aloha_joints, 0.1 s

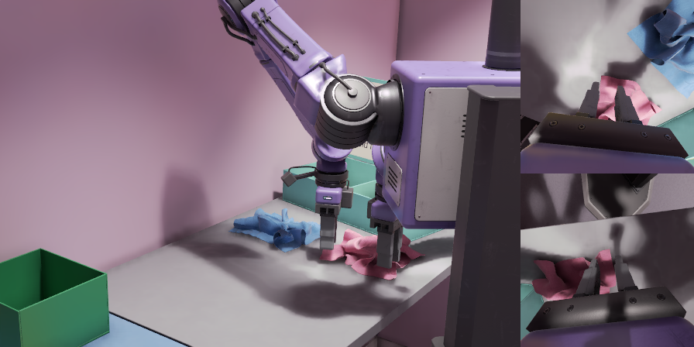R joints 86 -7 72 108 -72 -89 89, 233 119 46, -1 0 -100, -81 58 0, 29. L joints 137 34 14 138 -80 -40 -18, 325 227 47, -1 0 -100, 97 -26 -1, 31. Torso joints 759. Base. Camera -1114 455 625, 96 -6 -29, -5 -100 2
[2.389, 0.600, 0.242, 2.404, -1.400, -0.698, -0.309, 0.32, 1.507, -0.130, 1.260, 1.877, -1.263, -1.553, 1.545, 0.31, 0.759, 0.000, 0.000, 0.000]

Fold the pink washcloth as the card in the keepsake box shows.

[2.378, 0.595, 0.247, 2.399, -1.408, -0.695, -0.301, 0.32, 1.503, -0.131, 1.257, 1.874, -1.269, -1.549, 1.543, 0.31, 0.759, 0.000, 0.000, -0.001]
